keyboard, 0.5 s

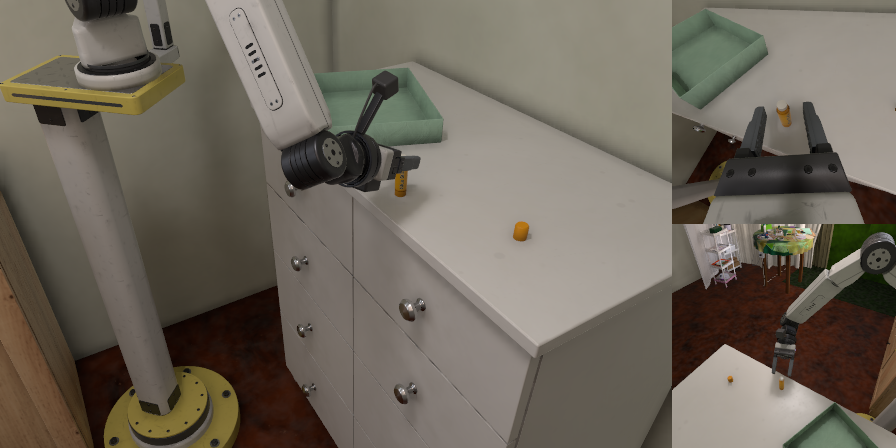R 77 369 686, 57 38 73, 79 0 -62, 42. Camera 441, -1 57 82, 100 2 0

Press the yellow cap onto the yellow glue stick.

> d64 r24 s72 k4 e8 j4
